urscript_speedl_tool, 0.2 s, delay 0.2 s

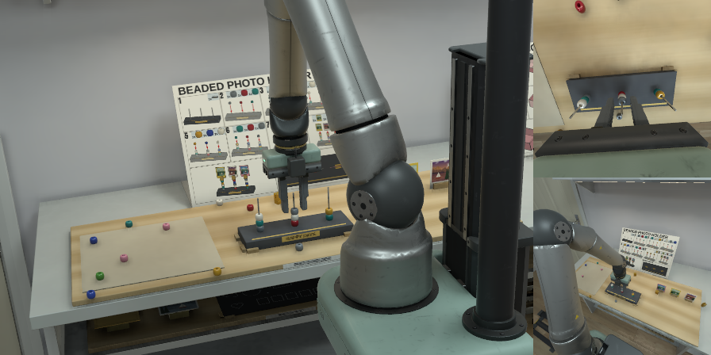R 18 601 1407, 0 100 0, 97 0 25, 28. Base. Camera 682, -2 36 93, 100 6 0

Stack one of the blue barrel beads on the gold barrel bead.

speedl(in_tool([0.030, -0.107, -0.103, 0.00, 0.00, 0.00]), a=5)
rq_move(189)
set_base([0.000, 0.000, 0.00])
